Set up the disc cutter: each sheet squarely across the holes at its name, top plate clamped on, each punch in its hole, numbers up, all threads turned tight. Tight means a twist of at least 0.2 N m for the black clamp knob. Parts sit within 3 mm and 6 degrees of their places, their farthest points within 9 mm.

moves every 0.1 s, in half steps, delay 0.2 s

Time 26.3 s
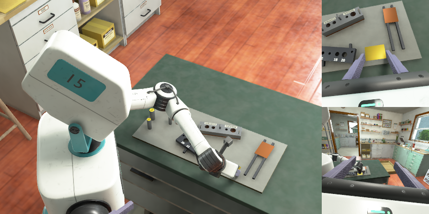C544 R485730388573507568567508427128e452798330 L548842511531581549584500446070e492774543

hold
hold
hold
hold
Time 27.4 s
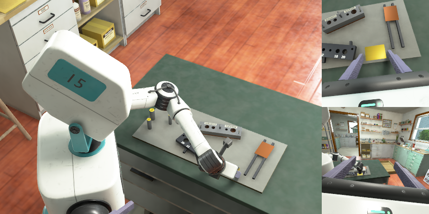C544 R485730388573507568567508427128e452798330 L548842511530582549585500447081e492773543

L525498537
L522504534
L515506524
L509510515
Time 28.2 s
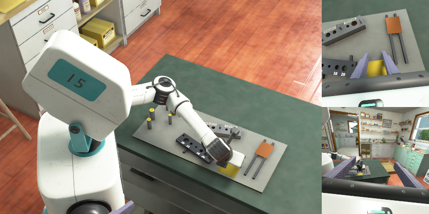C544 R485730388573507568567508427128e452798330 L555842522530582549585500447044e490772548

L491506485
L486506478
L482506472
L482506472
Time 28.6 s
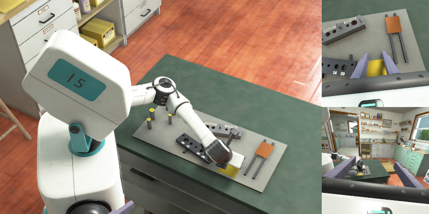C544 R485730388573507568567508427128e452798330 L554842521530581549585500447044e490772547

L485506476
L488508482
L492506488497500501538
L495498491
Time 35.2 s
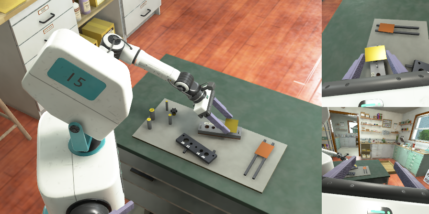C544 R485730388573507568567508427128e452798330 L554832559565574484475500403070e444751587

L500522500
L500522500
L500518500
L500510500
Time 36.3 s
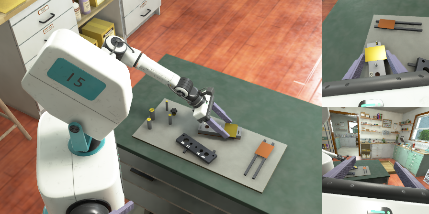C544 R485730388573507568567508427128e452798330 L554838559565574483475500403070e446753586

hold
hold
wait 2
L500486500500500500506
L503472497
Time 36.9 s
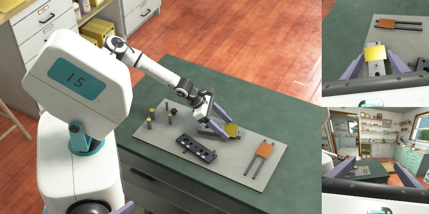C544 R485730388573507568567508427128e452798330 L554839559565574483475500403080e446753586

L521456483498506499500
L541450468498512499500
L566462451499520497500
L580482439501524498500
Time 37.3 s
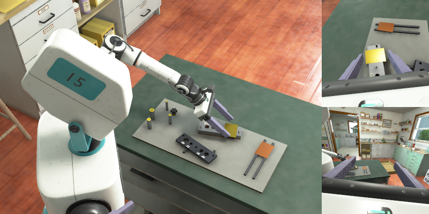C544 R485730388573507568567508427128e452798330 L557832556565573481472499404086e448751586

L587496434499526497500
L587502434498528495500
L581510438500526496500
L570516446499520497500
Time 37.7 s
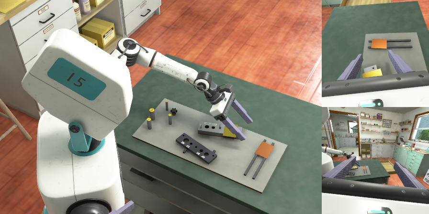C544 R485730388573507568567508427128e452798330 L575828543561572468455499411086e466756577

L545520463499514497500
L520522485
L507514499
hold
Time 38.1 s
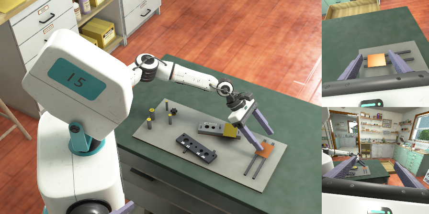C544 R485730388573507568567508427128e452798330 L587832533557571459443499418086e477764568

hold
L499500502500500500500
hold
hold
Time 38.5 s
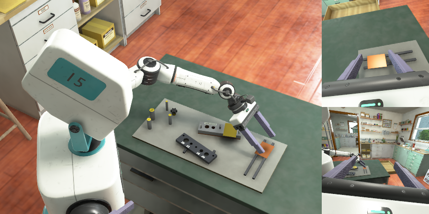C544 R485730388573507568567508427128e452798330 L588833532558571459443500418086e477764567

L498508499
L498518499
L500530500500502500500
L500538500
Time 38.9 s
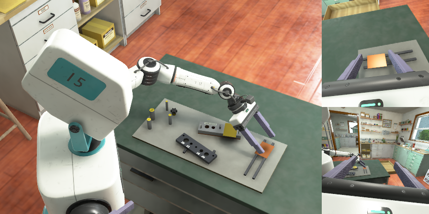C544 R485730388573507568567508427128e452798330 L587835532558571459443499418086e477766567

L500534500
L501522498501500498500
L500510500
hold
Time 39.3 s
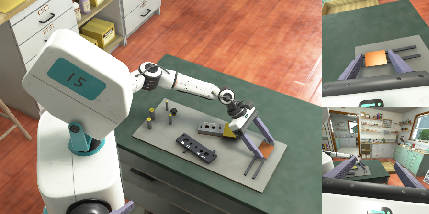C544 R485730388573507568567508427128e452798330 L588842532558571459442500418086e477770565

hold
L500500500502500501480
hold
hold
hold
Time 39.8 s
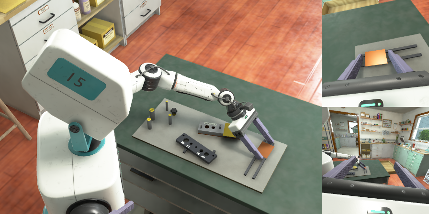C544 R485730388573507568567508427128e452798330 L588842533558571459442500418086e477770565

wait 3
L500500500500500500495
hold
hold
L499488502
L497474503
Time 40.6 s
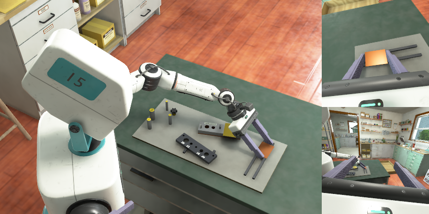C544 R485730388573507568567508427128e452798330 L588842532558571460442501418070e478770565

L484458512500496500500
L465450519500492500500e460450546
L442454536500488500500e442448557
L425466545497486501500e425452559
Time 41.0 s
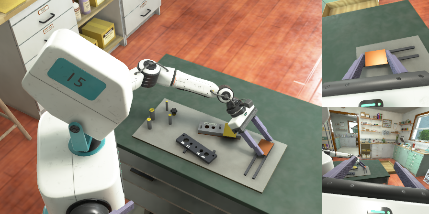C544 R485730388573507568567508427128e452798330 L585835534559571461444501417070e473763571

L418480551497484501500
L415490552499484502500
L414496551499482502500
L414498551500482500500
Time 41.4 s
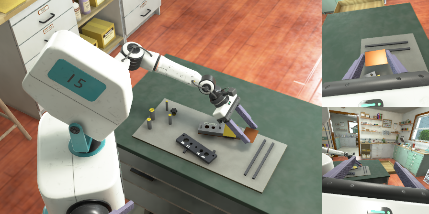C544 R485730388573507568567508427128e452798330 L571829543563571467453501412070e460755581

L414498551500482500500
L416498550499484502500
L424504547499484502500
L436512539500486500500
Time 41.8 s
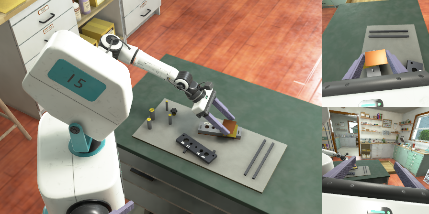C544 R485730388573507568567508427128e452798330 L549828556567570477467500405070e434752589

L461516524500492500500
L482518512
L494512504
L499504502
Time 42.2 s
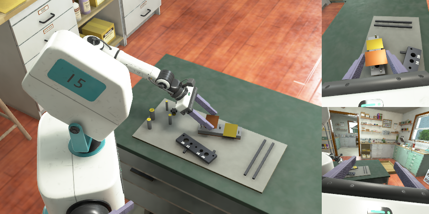C544 R485730388573507568567508427128e452798330 L538830563569570482475500403070e424754590

hold
hold
L501504498
L501508498500498500500
L500514500
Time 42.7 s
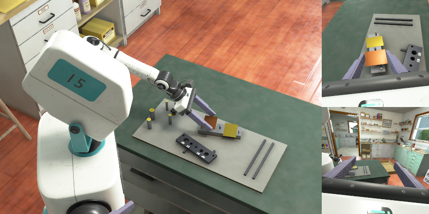C544 R485730388573507568567508427128e452798330 L537832563568571482475500403070e424754590

L498520499502500501500
L498524499
L500524500
L500518500
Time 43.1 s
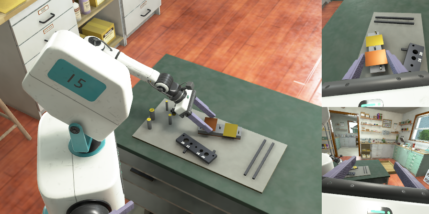C544 R485730388573507568567508427128e452798330 L537834563568571483476501403070e425754590

L500510500
hold
hold
hold
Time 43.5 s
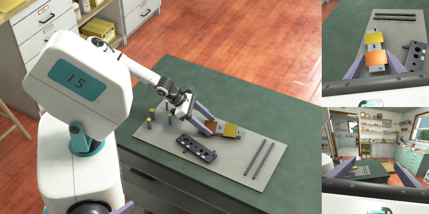C544 R485730388573507568567508427128e452798330 L537838563569571483476501403070e427755590

hold
L500502500500500500510
hold
hold
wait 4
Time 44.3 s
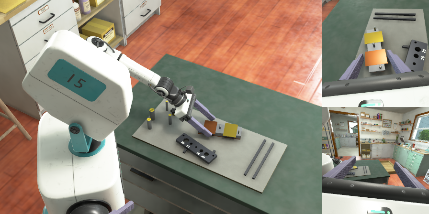C544 R485730388573507568567508427128e452798330 L537839563568571483476501403080e427755590

hold
L500488500
L498474499502502501500
L492460488502506505500
L486454476503512512490
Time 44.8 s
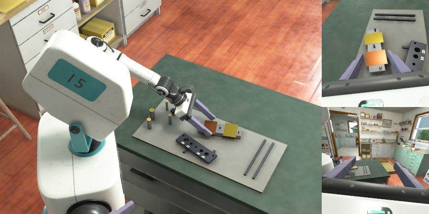C544 R485730388573507568567508427128e452798330 L537836563568571483475501403080e425755590

L480464467506520520500
L474478460509524524500
L471490456509526524500
L471498456511526525500
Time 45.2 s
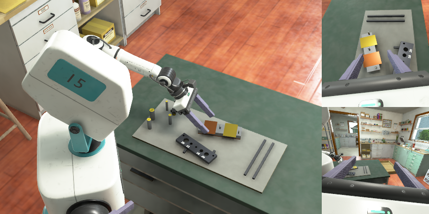C544 R485730388573507568567508427128e452798330 L533828556556580479462501407074e426753590

L472502459513526525500
L473504462514526524500
L473506462514524522500
L471508461514524522500
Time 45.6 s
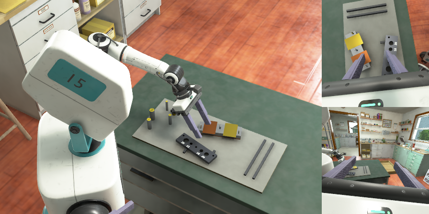C544 R485730388573507568567508427128e452798330 L527828547535591478445501417070e434750589

L474510464515524520500
L478514470514520517500
L485518480508512510500
L492518490504506506500
